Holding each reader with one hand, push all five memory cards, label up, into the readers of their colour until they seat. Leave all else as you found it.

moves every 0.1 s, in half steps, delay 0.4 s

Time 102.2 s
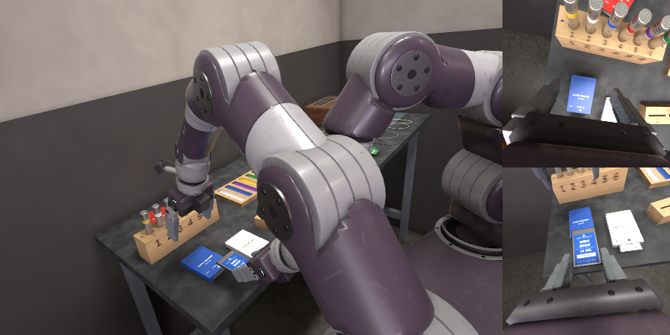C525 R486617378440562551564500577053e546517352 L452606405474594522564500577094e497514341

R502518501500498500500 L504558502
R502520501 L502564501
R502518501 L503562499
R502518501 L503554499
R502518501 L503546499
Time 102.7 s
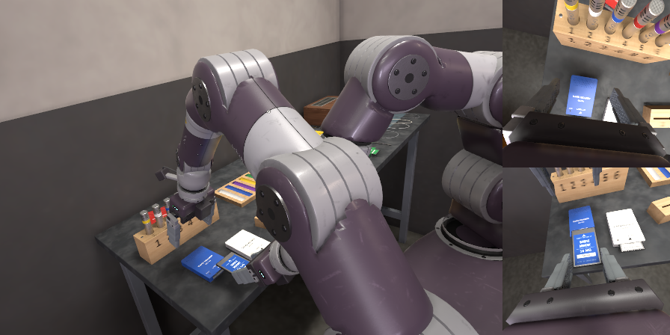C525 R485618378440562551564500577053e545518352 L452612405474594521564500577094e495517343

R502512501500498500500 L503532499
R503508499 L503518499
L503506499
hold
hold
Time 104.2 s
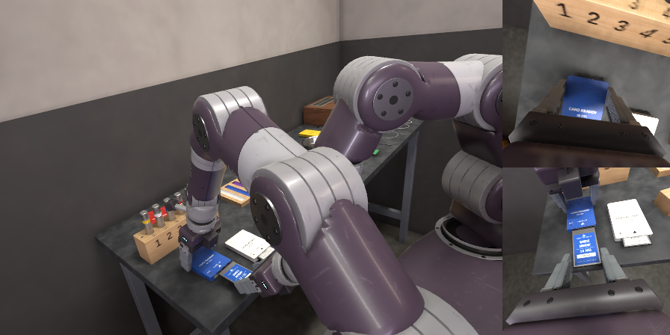C525 R485625378439562550563499578053e541523352 L452631405474594521563500577071e492528349

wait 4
R498498499
hold
R498500499
hold
hold
R496508505500502500500
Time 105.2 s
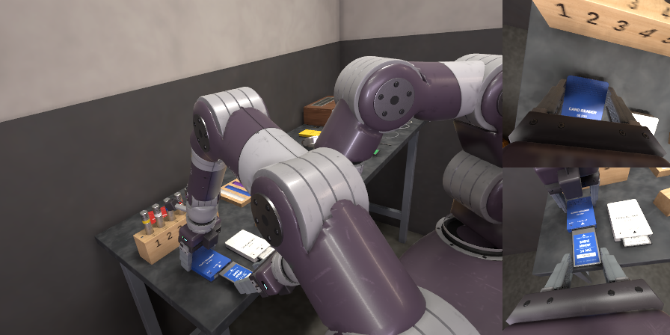C525 R485625378439562550563499578053e541524352 L452631405474594521564500577071e492528350

R492518508
R492514508
R493506506
R491502505
R487500510
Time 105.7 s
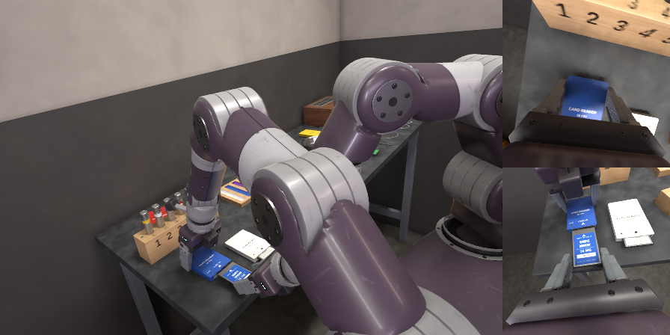C525 R485626379440562550563499577053e540525352 L452631405474594522564500577071e492528350

R482498517
R476496521
R473498524
R472500525502500501500
R470498526 L503512497500500500500
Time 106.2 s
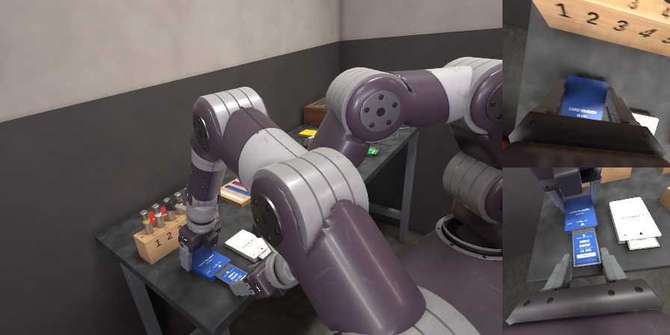C525 R482629381440562550564499577053e538527354 L452631405474594522564500577071e492528350

R473500524
R477500519
R489498511
hold
hold
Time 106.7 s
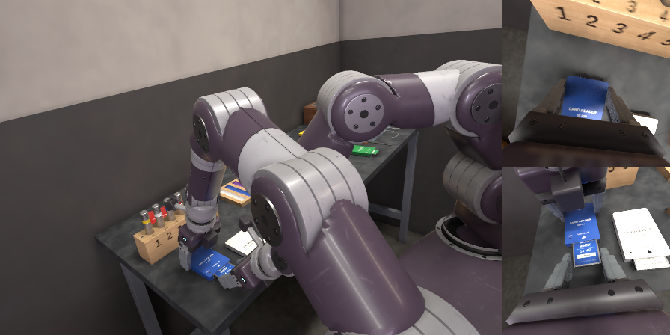C525 R475629387440563550564499577053e535528358 L451631405473594522564500577071e492528350

hold
R501498498500500500510
R501498498500500500508
hold
hold
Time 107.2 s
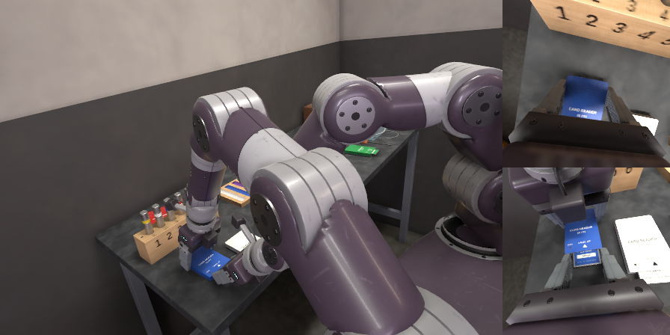C525 R471629390440562550564499577053e534529360 L451631405473594522564500577071e492528350

R503500499
R509500493499502502500
R516502487
R519502486
R518504488
R510502491501500503500
